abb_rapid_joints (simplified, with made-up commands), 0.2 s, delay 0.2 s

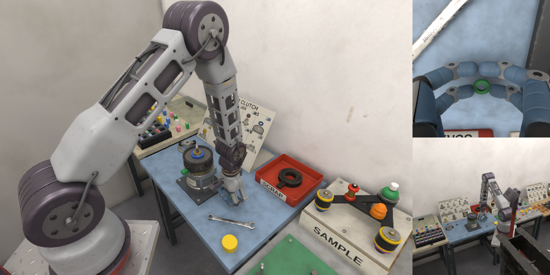R joints 46 49 121 2 10 -89, 560 -328 18, 1 0 -100, 75 66 1, 0, tips 19 -11 128, 18 5 127, -18 18 130, -18 -18 130. Torso joints 478. Base. Camera -16 -313 709, 82 9 -56, 7 -100 -6
MoveAbsJ [46.5,49.5,120.6,1.8,9.7,-89.2], v10, fine, tool0;
g_MoveTo 0.4;
Set_thumb [18.5,-11.1,128.0];
Set_index [18.4,5.3,126.5];
Set_middle [-18.4,18.2,130.3];
Set_ring [-18.4,-17.7,130.3];
Set_torso [478.5];
Set_base [0.0,0.0,0.0];

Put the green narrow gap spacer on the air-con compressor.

MoveAbsJ [45.6,38.2,123.2,1.0,18.4,-87.4], v300, fine, tool0;
g_MoveTo 0.0;
Set_thumb [18.5,-11.4,128.3];
Set_index [18.4,4.8,126.2];
Set_middle [-18.4,10.3,126.3];
Set_ring [-18.4,-9.7,126.3];
